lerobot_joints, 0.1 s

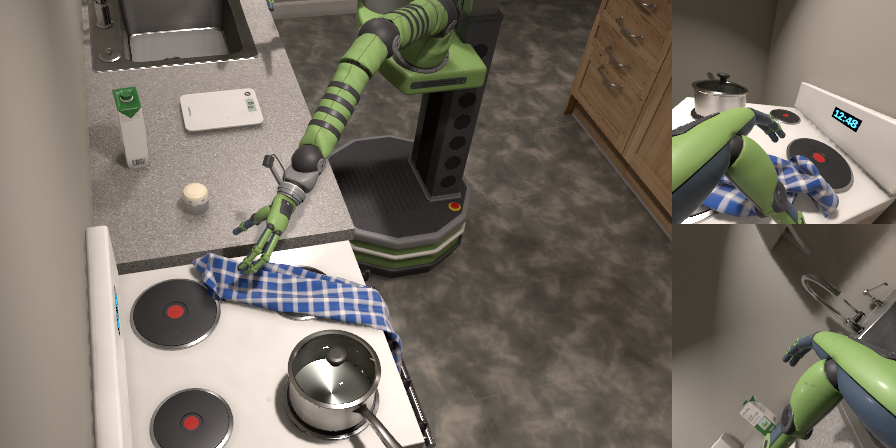R joints 0 43 10 142 -19 -92 55, 562 -3 1104, 48 88 2, 85 -47 22, 118, tips 15 -28 141, 23 110 144, 6 110 144. L joints 36 55 -22 50 -10 -3 67, 747 890 998, 74 10 -67, -4 -98 -19, 118, tips 15 27 141, 23 -110 144, 6 -111 144. Torso joints 511. Camera 905 1990 2214, -23 -66 -71, -96 26 7
{"right_j1.pos": -0.1, "right_j2.pos": 42.7, "right_j3.pos": 9.6, "right_j4.pos": 142.1, "right_j5.pos": -19.1, "right_j6.pos": -92.0, "right_j7.pos": 54.5, "right_grip.pos": 100, "right_thumb_x.pos": 15.1, "right_thumb_y.pos": -27.7, "right_thumb_z.pos": 140.8, "right_index_x.pos": 23.2, "right_index_y.pos": 110.2, "right_index_z.pos": 143.8, "right_middle_x.pos": 6.2, "right_middle_y.pos": 110.4, "right_middle_z.pos": 143.8, "left_j1.pos": 35.9, "left_j2.pos": 54.7, "left_j3.pos": -22.1, "left_j4.pos": 50.2, "left_j5.pos": -10.0, "left_j6.pos": -3.4, "left_j7.pos": 67.2, "left_grip.pos": 100, "left_thumb_x.pos": 15.1, "left_thumb_y.pos": 27.4, "left_thumb_z.pos": 140.9, "left_index_x.pos": 23.1, "left_index_y.pos": -110.3, "left_index_z.pos": 143.6, "left_middle_x.pos": 6.3, "left_middle_y.pos": -110.8, "left_middle_z.pos": 143.8, "t1.pos": 511.5}

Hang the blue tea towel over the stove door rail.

{"right_j1.pos": -0.1, "right_j2.pos": 42.7, "right_j3.pos": 9.6, "right_j4.pos": 142.1, "right_j5.pos": -19.1, "right_j6.pos": -92.0, "right_j7.pos": 54.5, "right_grip.pos": 100, "right_thumb_x.pos": 15.1, "right_thumb_y.pos": -27.7, "right_thumb_z.pos": 140.8, "right_index_x.pos": 23.2, "right_index_y.pos": 110.1, "right_index_z.pos": 143.8, "right_middle_x.pos": 6.2, "right_middle_y.pos": 110.4, "right_middle_z.pos": 143.8, "left_j1.pos": 36.0, "left_j2.pos": 55.2, "left_j3.pos": -22.1, "left_j4.pos": 49.5, "left_j5.pos": -9.9, "left_j6.pos": -3.2, "left_j7.pos": 67.2, "left_grip.pos": 100, "left_thumb_x.pos": 15.1, "left_thumb_y.pos": 21.4, "left_thumb_z.pos": 142.4, "left_index_x.pos": 23.1, "left_index_y.pos": -106.8, "left_index_z.pos": 143.6, "left_middle_x.pos": 6.3, "left_middle_y.pos": -107.7, "left_middle_z.pos": 143.8, "t1.pos": 511.5}
